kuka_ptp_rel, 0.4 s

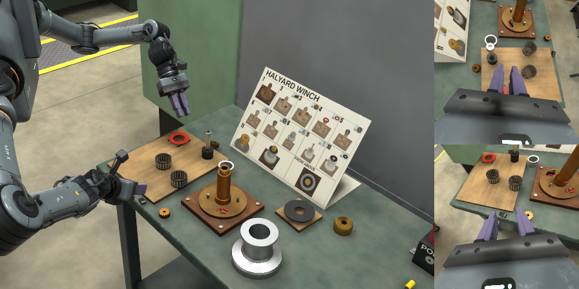R joints 68 79 -121 138 5 -18 -132, 333 -156 115, 48 64 -60, 82 -56 6, 41. L joints 32 44 -30 106 -71 -10 -128, 505 137 157, 26 -66 -71, -93 -36 0, 17. Torso joints 488. Base. Camera 344 -1228 1050, 16 79 -60, 98 -18 3

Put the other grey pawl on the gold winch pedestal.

R: PTP_REL {A1 -19.93, A2 -12.12, A3 -3.68, A4 -4.76, A5 39.23, A6 -1.14, A7 -16.41}
